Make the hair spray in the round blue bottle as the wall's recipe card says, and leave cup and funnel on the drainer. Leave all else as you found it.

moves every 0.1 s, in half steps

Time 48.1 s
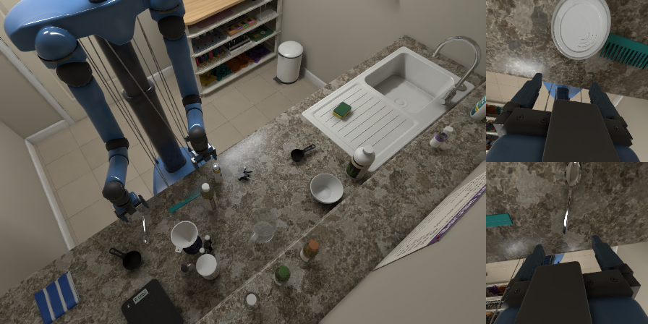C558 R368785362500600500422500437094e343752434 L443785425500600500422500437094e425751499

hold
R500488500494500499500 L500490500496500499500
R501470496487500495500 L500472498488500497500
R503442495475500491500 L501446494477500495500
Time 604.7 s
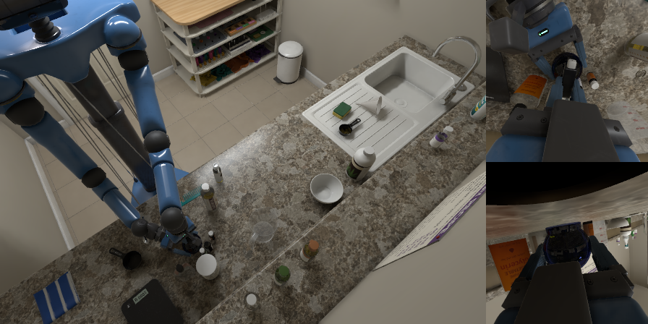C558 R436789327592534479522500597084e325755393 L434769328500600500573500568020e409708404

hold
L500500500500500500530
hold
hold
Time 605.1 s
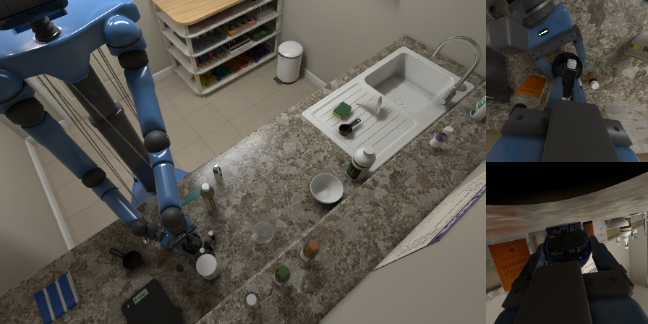C558 R436789327592534479522500597084e325755393 L434769328500600500573500568027e409708404

hold
hold
hold
hold
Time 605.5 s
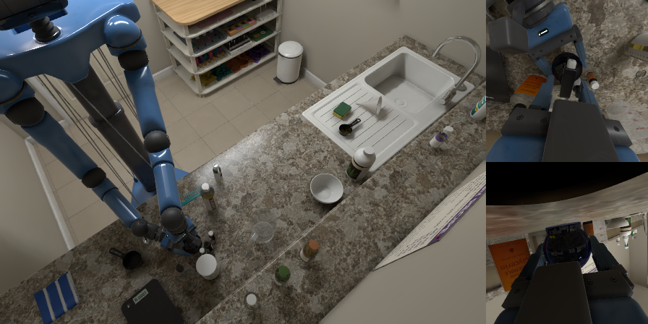C558 R436789327592534479522500597084e325755393 L434769328500600500573500568050e409708404

hold
hold
hold
hold
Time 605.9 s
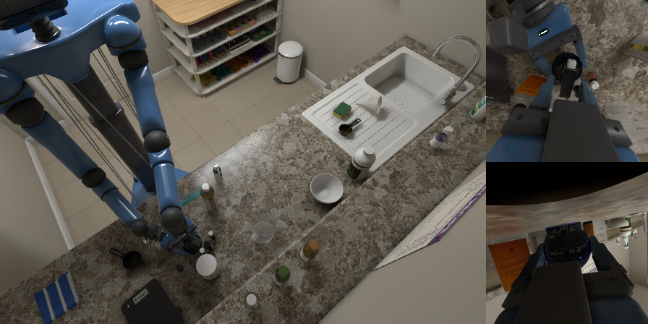C558 R436789327592534479522500597084e325755393 L434769328500600500573500568050e409708404

hold
L499490502
L500480503503500500500
L499476502
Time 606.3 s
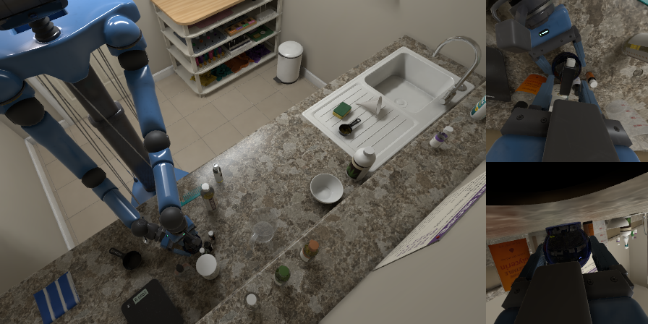C558 R436789327592534479522500597084e325755393 L434766328500600501573499568050e409707404

L499476502500492500500
L500486500500456500500
L500494500500418500500
L500498500500402500500
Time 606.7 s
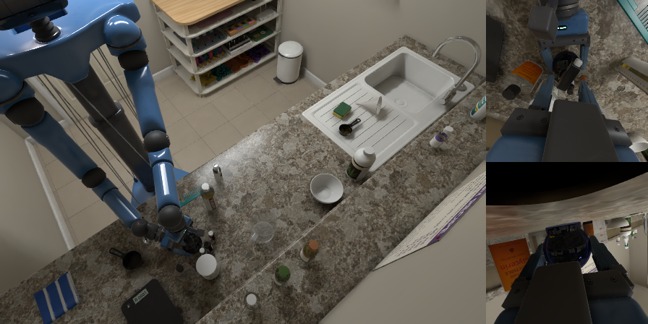C558 R436789327592534479522500597084e325755393 L434763328500600500538499592050e409707404

L500502500501398498500
L501500498501398498500
L498498499498398499500
L500498500498396499500
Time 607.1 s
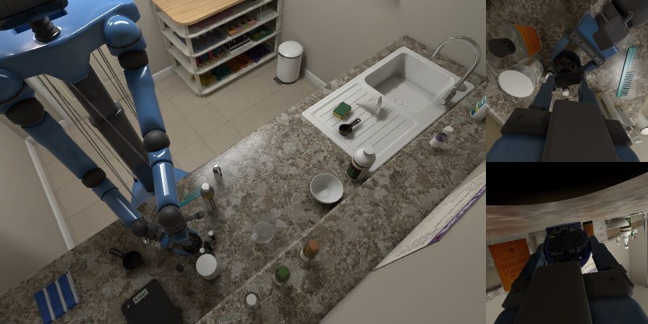C558 R436789327592534479522500597084e325755393 L434763328501600501462500593050e409706403

L500500500500396500500
L500500500500398500500
L500500500501398498500
L500500500501398498500
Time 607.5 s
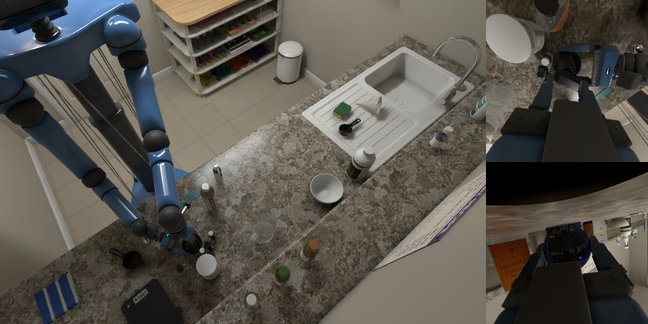C558 R436789327592534479522500597084e325755393 L434763328501600502408500539050e409706403

L498498499500398500500
L500498500500396500500
L500500500500396500500
L500500500498398499500
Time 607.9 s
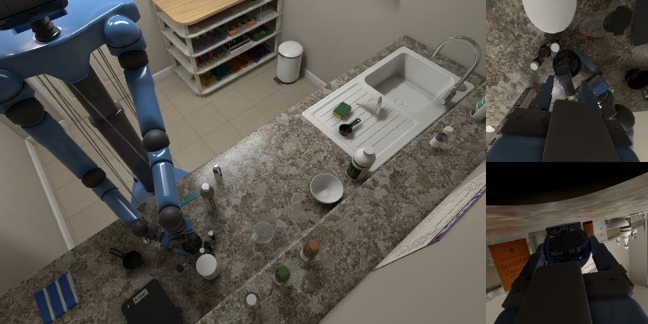C558 R436789327592534479522500597084e325755393 L434763327500600502404500471050e409704403

L500502500498406499500
L500506500500440500500
L500512500
L500522500
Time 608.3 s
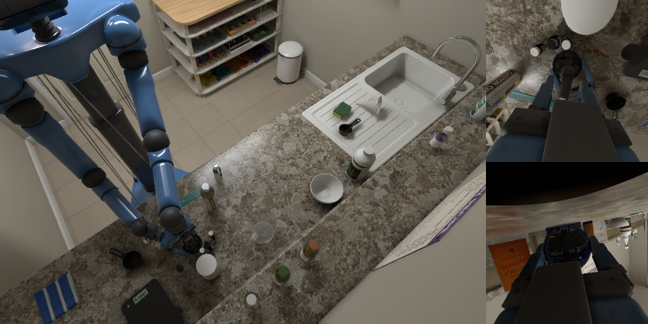C558 R436789327592534479522500597084e325755393 L434765327500600501427501431050e409705403

L499530502
L500524500
L498516499
L498508499
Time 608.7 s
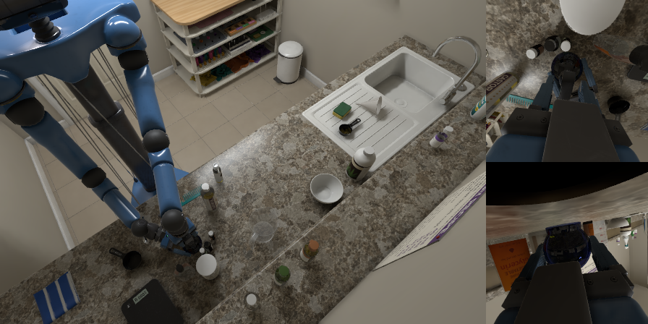C558 R436789327592534479522500597084e325755393 L434770327500600501427500432050e409704402

hold
hold
L500500500500500500494
hold
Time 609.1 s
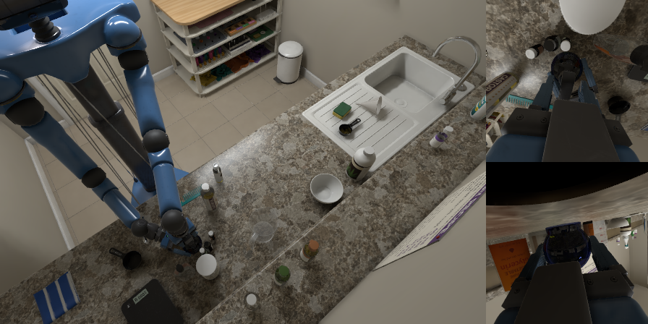C558 R436789327592534479522500597084e325755393 L434770327500600501427501432050e409704402

hold
L500498500
L500498500500500500494
hold
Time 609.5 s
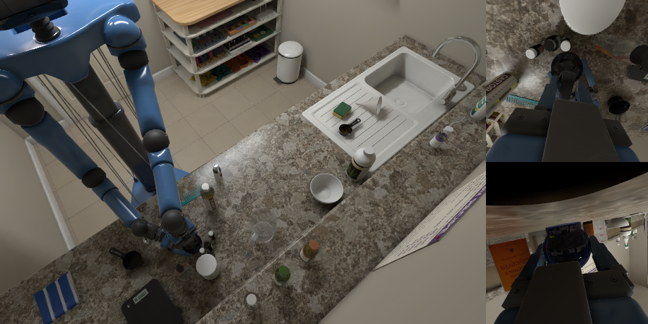C558 R436789327592534479522500597084e325755393 L434770327500600501427500432038e409704402

L500500500500500500494
hold
L500498500500500500494
hold
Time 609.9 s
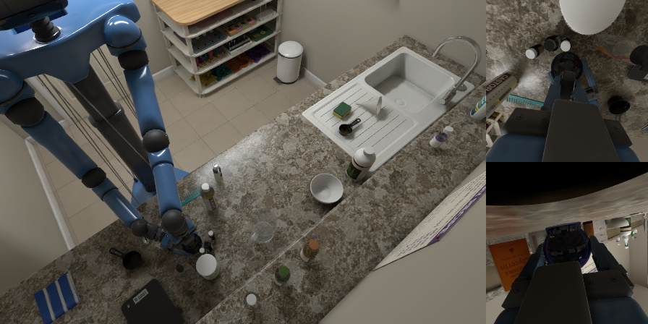C558 R436789327592534479522500597084e325755393 L434770327500600501427501432026e409704402

L500500500500500500494
hold
L500500500500500500494
hold
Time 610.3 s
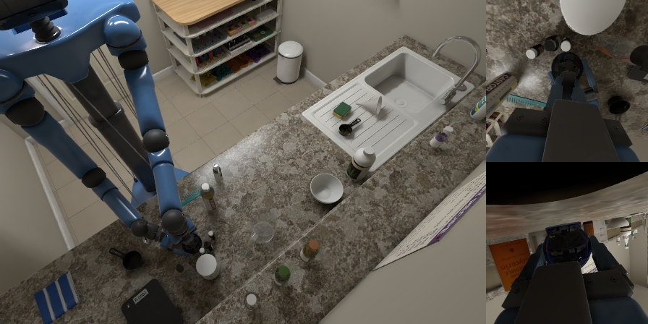C558 R436789327591534479522500597084e325755393 L434770328499600501427501432020e410704402

L500500500500500500494
hold
hold
hold
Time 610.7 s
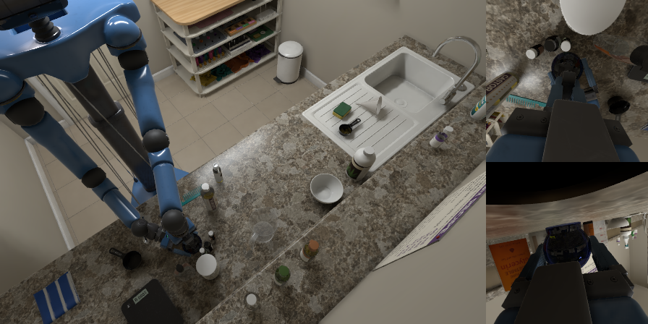C558 R436789327591534479522500597084e325755393 L434770328499600501427500432020e410704402

hold
hold
hold
L500500500500508500500
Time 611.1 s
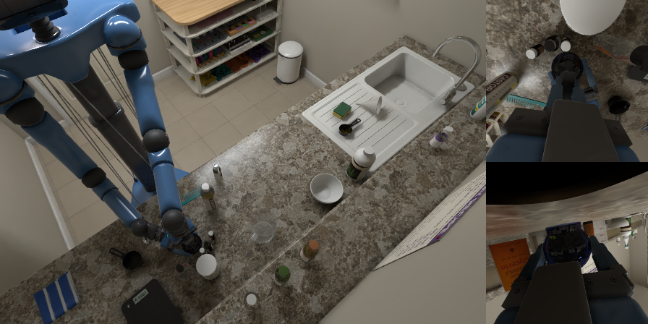C558 R436789327591534479522500597084e325755393 L434770328499600501426500432020e410704402

L500500500500546500500
L500500500500586500500
L499500502500604500500
L499500502500608500500
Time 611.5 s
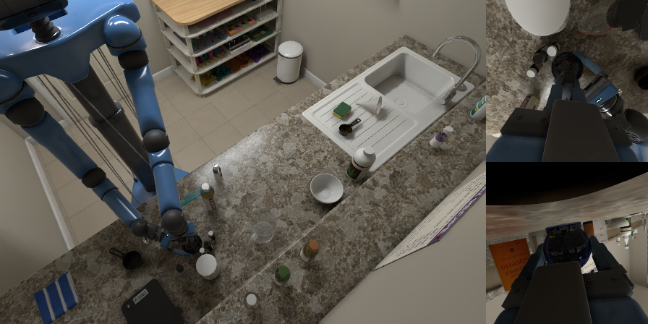C558 R436789327592534479523500597084e325755393 L434770328500600501401500490020e409704403

L500500500501610498500
L500500500500610500500
L500500500500608500500
L500500500500608500500
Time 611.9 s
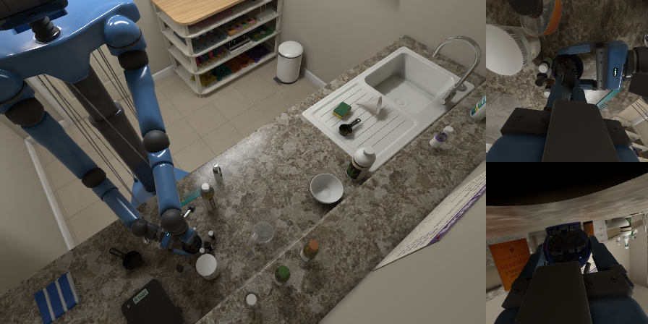C558 R436789327592534479523500597084e325755393 L434770328501600501425501566020e409706403

L500500500500610500500
L500500500500606500500
L500500500500586500500
L499500502500564500500
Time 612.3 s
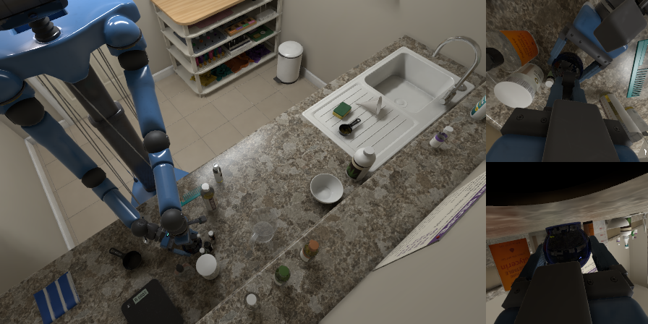C558 R436789327592534479523500597084e325755393 L434770327502600500487501599020e409707403

L499500502500554500500
L500500500500550500500
L500500500500550500500
L500500500500550500500
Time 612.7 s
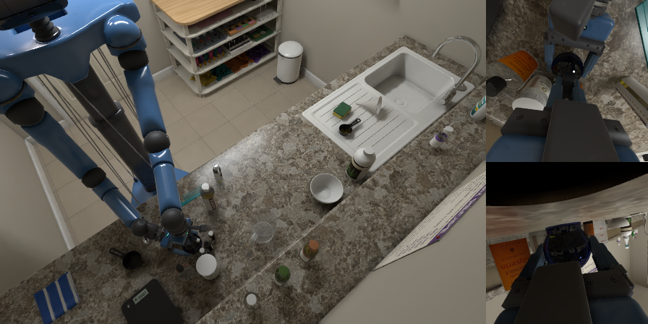C558 R436789327591534478523501597084e325755393 L434771327501600499525501597020e409708404

L500500500500550500500
L500500500500548500500
L500500500500538500500
L500500500500526500500
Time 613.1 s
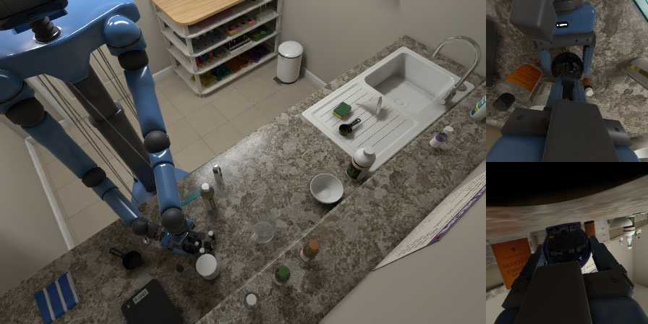C558 R436789327591534475526501597084e324755393 L434771327501600498550501586020e409708404

R500500500500498500500 L500500500500496500500
hold
hold
hold
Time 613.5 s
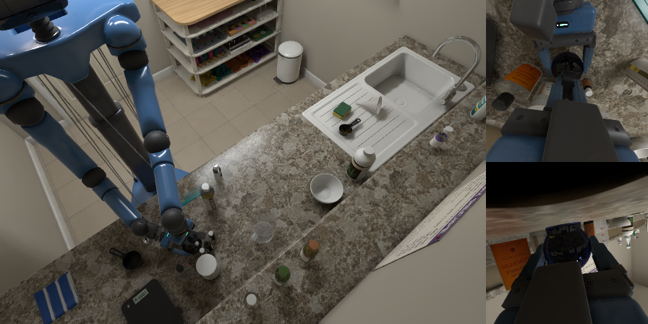C558 R436789327591534477524500597084e325755393 L434771327501600499548501588020e409707404

hold
hold
R500500500
hold
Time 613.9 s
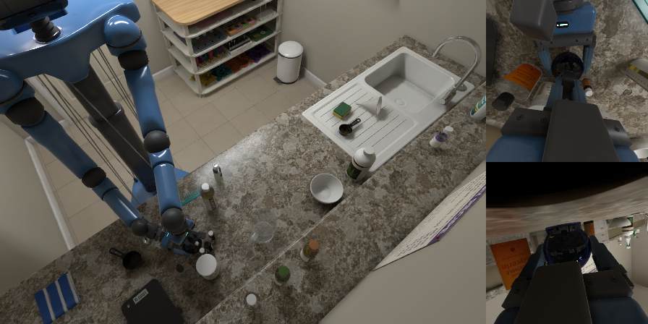C558 R436789327591534477524500597084e325755393 L434771327501600499548501588020e409708404

hold
hold
R500500500500500500510 L500500500500500500540
hold
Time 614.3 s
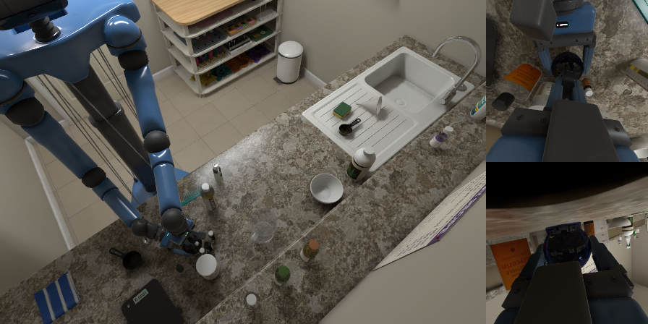C558 R436789327591534477524500597084e325755393 L434771327501600499548500588020e409707404

hold
hold
hold
hold
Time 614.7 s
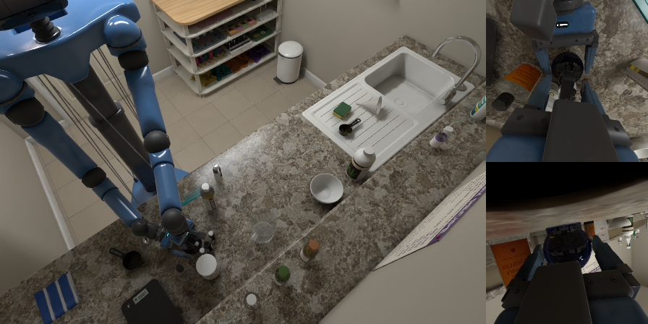C558 R436789327591534477524500597094e325755393 L434771327501600499548501588060e409707404

hold
hold
hold
hold
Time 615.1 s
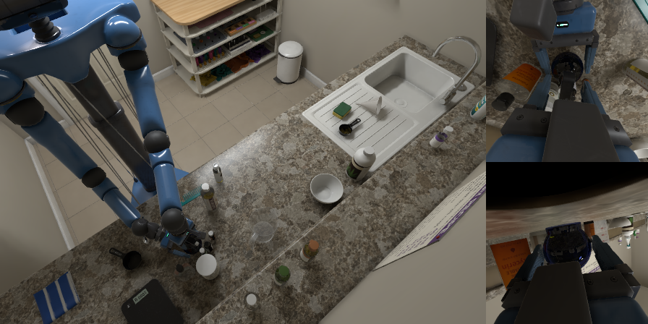C558 R436789327591534477524500597094e325755393 L434771327501600499548501588060e409707404

hold
hold
R484496505 L499484502
R466494509 L500468503
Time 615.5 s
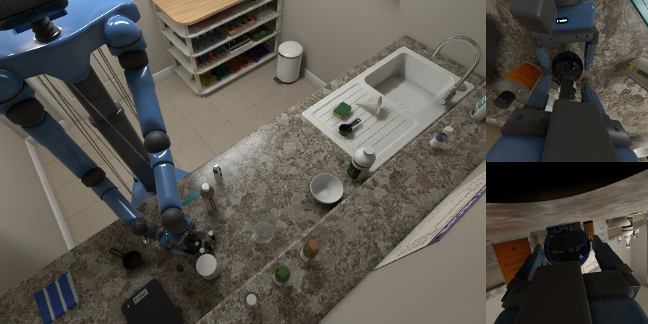C558 R434789327591534477524500597094e323756394 L435768327501600499548501588060e409708404

R442492514 L502448504497498500500
R423488520 L508436509496492502500
R415484524 L522444524494482508500
R419480522 L535458536492474511500
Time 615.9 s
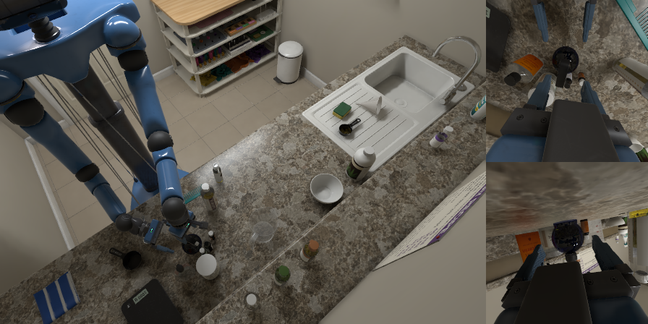C558 R417786332591534477524500597094e312760403 L438756331498600495539506592060e411712406

R439484515 L548468543488468513500
R460488510 L554474545486464515500
R482494504 L556476546487462515500
L554474545486462515500
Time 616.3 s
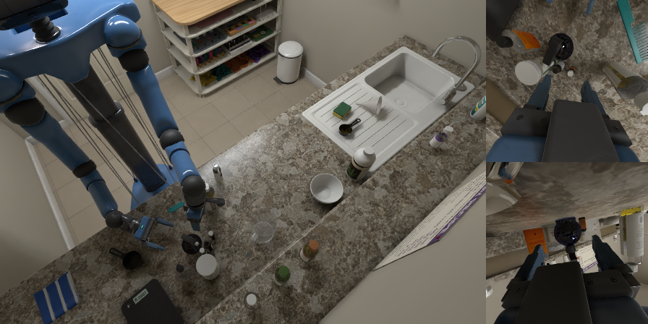C558 R410784333591534477524500597094e305762408 L449750341490598482511519598060e418721415

R500500500 L552474544485462516500
L552474544484462515500
L554472545483462513500
L554472545483464513500
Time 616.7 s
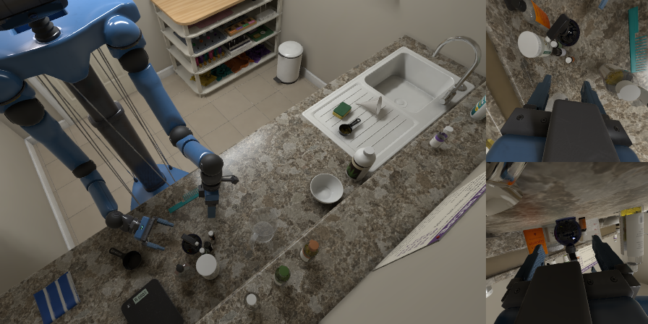C558 R410784333591534477524500597094e305762408 L461744350488593466480531593060e425727425

L554472545484464515500
L554474545487464518500
L552478548490464517500
L547484554488466516500
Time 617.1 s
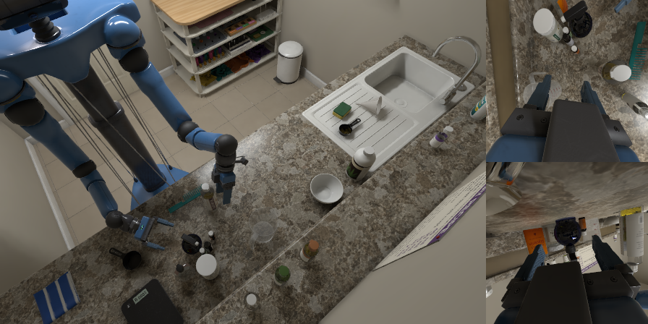C558 R410784333591534477524500597094e305762408 L473739361487588454452536580060e432730434

L540498564488466516500
L534510575489466514500
L527520585489464514500
L522530591486464515500
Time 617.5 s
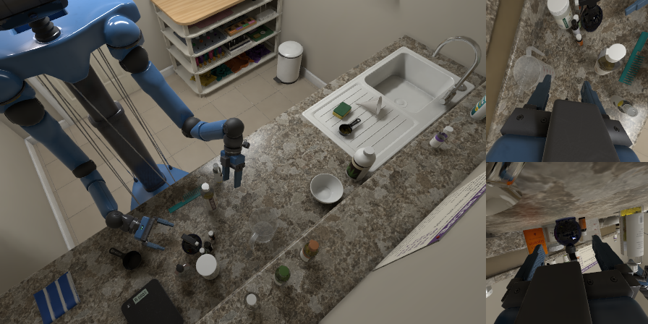C558 R410784334591534477524500597094e305762408 L480742378492582443428535560060e432739447

L518534593486466515500
L517532587488468513500
L514524568490476510500
L509516544495484506500
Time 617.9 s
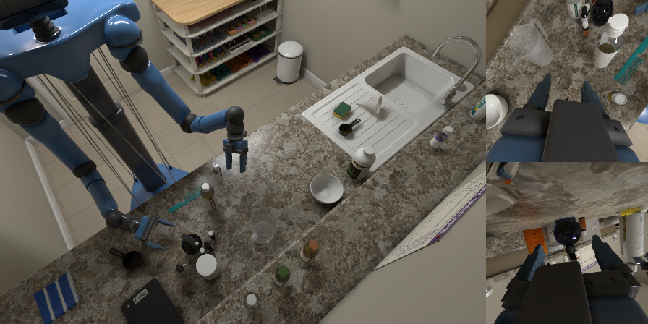C558 R410784334591534477524500597094e305762408 L484748395498576435415533540060e426749461

L505508521498492503500
hold
hold
hold
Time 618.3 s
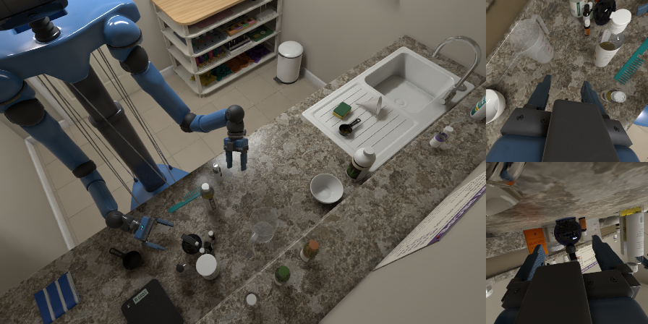C558 R410784333591534477524500597094e305762408 L484749396499575434413532538060e425750463

hold
hold
hold
hold
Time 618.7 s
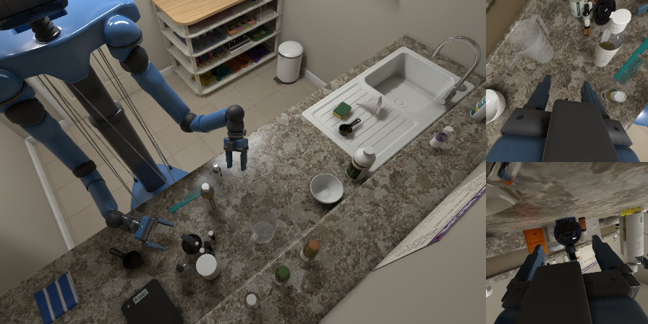C558 R410784334591534477524500597094e305762408 L484749396499575434413532538060e425750463

hold
hold
hold
hold
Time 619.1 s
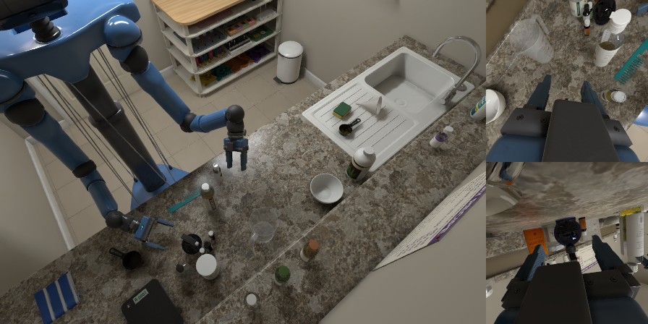C558 R410784334591534477524500597094e305762408 L484749396499575434413532538060e425750463

hold
hold
hold
hold
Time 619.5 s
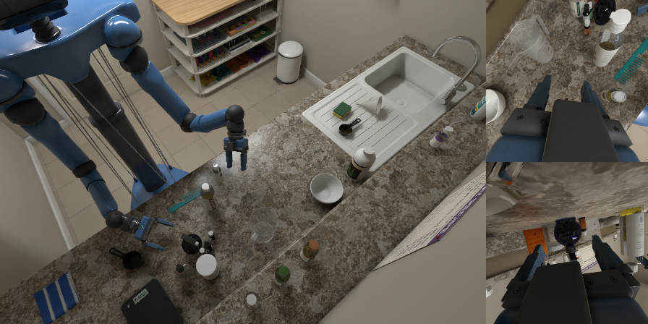C558 R410784334591534477524500597094e305762408 L484749396499575434413532538060e425750463

done
